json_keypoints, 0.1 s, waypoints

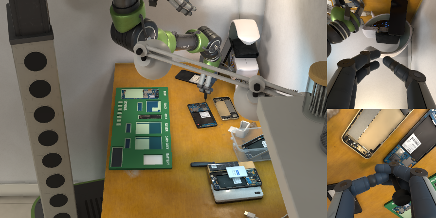R 460 5 46, -10 -6 -99, -73 -68 12, 0, tips 0 4 125, 12 -2 128, -12 3 128. L 438 165 302, 71 -29 -64, 35 94 -4, 4, tips 0 11 146, 12 -10 147, -12 -10 147. Base. Camera -116 -1398 1054, 23 78 -58, 96 -28 0
{"right": {"points": [472.3, 12.4, 165.1, 467.7, 11.6, 44.8, 453.1, -1.9, 47.1], "thumb": [0.0, 4.1, 124.9], "index": [11.5, -1.9, 128.3], "middle": [-11.5, 3.1, 128.0]}, "left": {"points": [352.8, 200.4, 378.9, 442.6, 176.5, 301.9, 434.1, 153.9, 302.8], "thumb": [0.0, 10.9, 145.7], "index": [11.5, -10.3, 146.7], "middle": [-11.5, -10.3, 146.5]}, "base": [0.0, 0.0, 0.000]}

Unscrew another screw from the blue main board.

{"right": {"points": [472.7, 11.7, 167.7, 468.1, 11.0, 47.3, 453.5, -2.4, 49.6], "thumb": [0.0, 17.9, 112.1], "index": [11.5, -15.9, 118.5], "middle": [-11.5, -8.5, 120.2]}, "left": {"points": [352.3, 200.5, 379.1, 442.2, 177.2, 302.1, 433.3, 153.6, 303.0], "thumb": [0.0, 12.0, 146.4], "index": [11.5, -10.8, 146.6], "middle": [-11.5, -10.4, 146.5]}, "base": [0.2, 0.0, 0.000]}
